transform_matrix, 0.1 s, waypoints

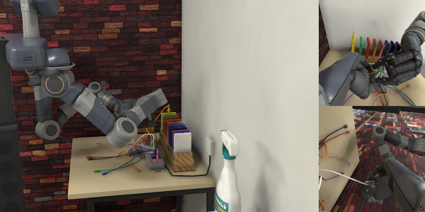R 440 45 174, 20 82 -54, -97 25 3, 14, tips 15 26 124, 15 67 126, 6 43 74, -10 40 66, -21 39 60. L 447 54 152, -6 -76 -65, -99 11 -4, 0, tips 18 -36 106, 19 -53 108, 7 -45 63, -10 -42 56, -22 -42 51. Base. Camera -228 -1751 739, 41 88 -26, 91 -42 -1
right matrix: -0.165 -0.966 0.197 0.440 -0.516 0.255 0.818 0.045 -0.841 0.033 -0.541 0.174; gripper: 0.014; thumb: 0.015 0.026 0.124; index: 0.015 0.067 0.126; middle: 0.006 0.043 0.074; ring: -0.010 0.040 0.066; little: -0.021 0.039 0.060
left matrix: -0.106 -0.993 -0.058 0.447 -0.639 0.113 -0.761 0.054 0.762 -0.043 -0.646 0.152; gripper: 0.000; thumb: 0.018 -0.036 0.106; index: 0.019 -0.053 0.108; middle: 0.007 -0.045 0.063; ring: -0.010 -0.042 0.056; little: -0.022 -0.042 0.051
base: 0.000 0.000 0.000

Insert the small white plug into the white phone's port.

right matrix: -0.156 -0.970 0.188 0.442 -0.491 0.241 0.837 0.046 -0.857 0.038 -0.514 0.173; gripper: 0.002; thumb: 0.015 0.034 0.124; index: 0.016 0.058 0.126; ring: -0.010 0.040 0.067
left matrix: -0.105 -0.993 -0.058 0.447 -0.647 0.112 -0.754 0.053 0.756 -0.042 -0.654 0.152; gripper: 0.001; thumb: 0.018 -0.043 0.102; index: 0.020 -0.047 0.103; middle: 0.006 -0.044 0.064; ring: -0.010 -0.043 0.056; little: -0.021 -0.040 0.053
